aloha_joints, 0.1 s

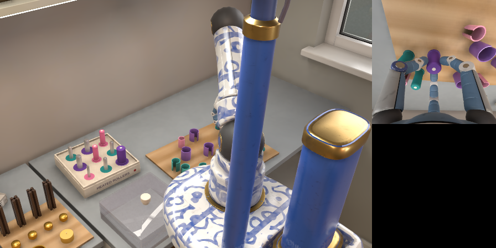R joints 38 51 -12 95 16 36 -120, 403 -362 842, 0 0 -100, 48 88 0, 29, tips 0 -22 147, 19 11 147, -20 12 146. Torso joints 588. Base. Camera -419 674 1750, 58 -59 -56, -70 -71 2
[0.667, 0.882, -0.202, 1.657, 0.271, 0.626, -2.090, 0.21, 0.000, -0.022, 0.147, 0.019, 0.011, 0.147, -0.020, 0.012, 0.146, 0.588, 0.000, 0.000, 0.000]

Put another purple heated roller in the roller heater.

[0.666, 0.880, -0.202, 1.657, 0.271, 0.626, -2.089, 0.09, 0.000, -0.020, 0.147, 0.016, 0.009, 0.145, -0.018, 0.011, 0.145, 0.588, 0.000, 0.000, 0.000]
